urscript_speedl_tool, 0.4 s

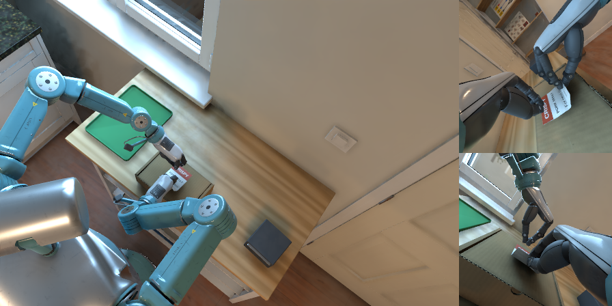R -51 1203 428, 21 88 42, 59 -46 67, 0, tips 16 40 123, 20 50 125, 4 51 125. L -30 1200 495, 18 98 -10, -86 21 46, 0, tips 15 -41 124, 21 -51 126, 4 -49 125. Base. Camera 1318, 12 90 42, 99 -13 0

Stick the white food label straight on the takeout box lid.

speedl(in_tool([-0.003, -0.031, 0.026, 0.07, -0.02, 0.00]), a=5) # right
rq_move(255) # right
set_thumb([0.000, 0.000, 0.000]) # right
set_index([0.000, 0.000, 0.000]) # right
set_middle([0.000, 0.000, 0.000]) # right
speedl(in_tool([0.008, -0.038, 0.062, 0.00, 0.00, 0.00]), a=5) # left
rq_move(255) # left
set_thumb([0.000, 0.000, 0.000]) # left
set_index([0.000, 0.000, 0.000]) # left
set_middle([0.000, 0.000, 0.000]) # left
set_base([0.000, 0.000, 0.000])
